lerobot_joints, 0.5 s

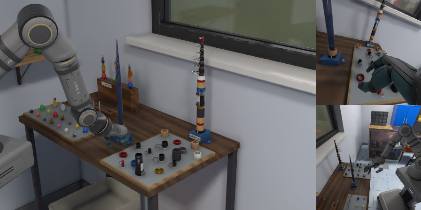R joints 60 43 23 125 -11 -26 23, 447 -206 69, 35 29 -89, 64 -77 0, 21, tips 13 16 104, 13 63 105, 5 36 62. Torso joints 564. Base. Camera -677 -905 748, 83 41 -38, 43 -90 -2
{"j1.pos": 59.7, "j2.pos": 43.4, "j3.pos": 22.6, "j4.pos": 124.6, "j5.pos": -10.8, "j6.pos": -26.3, "j7.pos": 22.7, "grip.pos": 26, "thumb_x.pos": 12.9, "thumb_y.pos": 15.8, "thumb_z.pos": 104.3, "index_x.pos": 12.7, "index_y.pos": 62.8, "index_z.pos": 105.3, "middle_x.pos": 5.3, "middle_y.pos": 36.1, "middle_z.pos": 62.3, "t1.pos": 563.5, "forward.pos": 0.0, "left.pos": 0.0, "turn_left.pos": 0.0}

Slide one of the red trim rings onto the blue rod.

{"j1.pos": 55.6, "j2.pos": 52.3, "j3.pos": 20.2, "j4.pos": 116.1, "j5.pos": -9.5, "j6.pos": -27.1, "j7.pos": 21.0, "grip.pos": 27, "thumb_x.pos": 13.1, "thumb_y.pos": 15.9, "thumb_z.pos": 104.3, "index_x.pos": 12.7, "index_y.pos": 62.0, "index_z.pos": 105.2, "middle_x.pos": 5.3, "middle_y.pos": 36.7, "middle_z.pos": 61.7, "t1.pos": 563.5, "forward.pos": -0.1, "left.pos": 0.1, "turn_left.pos": 0.0}
